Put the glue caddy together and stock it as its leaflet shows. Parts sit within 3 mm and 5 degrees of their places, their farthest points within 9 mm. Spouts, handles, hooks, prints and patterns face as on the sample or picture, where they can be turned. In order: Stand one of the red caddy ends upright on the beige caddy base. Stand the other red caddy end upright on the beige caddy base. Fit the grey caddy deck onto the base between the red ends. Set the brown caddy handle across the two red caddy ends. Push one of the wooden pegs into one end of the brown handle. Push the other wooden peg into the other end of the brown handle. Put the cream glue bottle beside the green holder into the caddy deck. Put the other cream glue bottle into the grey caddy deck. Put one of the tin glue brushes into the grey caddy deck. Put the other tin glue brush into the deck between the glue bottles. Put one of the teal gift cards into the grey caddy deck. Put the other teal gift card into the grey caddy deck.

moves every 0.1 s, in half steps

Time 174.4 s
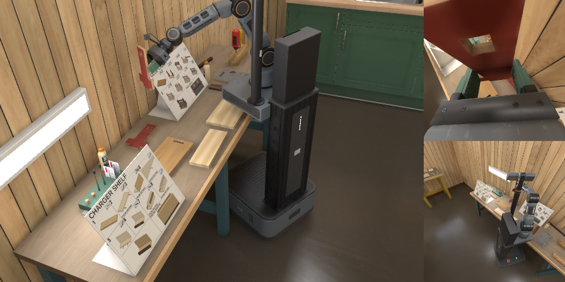C538 R415720678433552447438499578060e525672737

B539503578
B538503575
B535503573
B533503569
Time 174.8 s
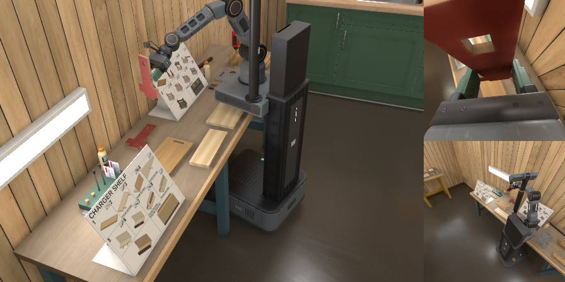C538 R421720657447552433422499562060e515672739

B530503562
B527502555
B524502547
R500498500 B521502540
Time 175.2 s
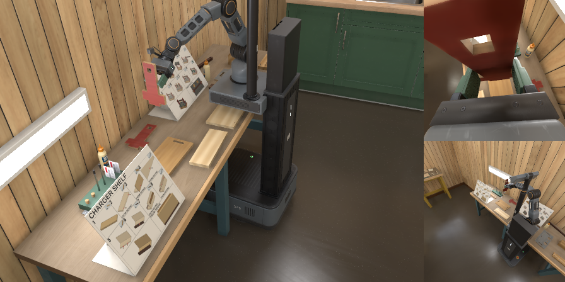C538 R429720643458552426413499549060e508672739

B517502534
B512501525
R501500502 B508501517
R500500503 B504501509
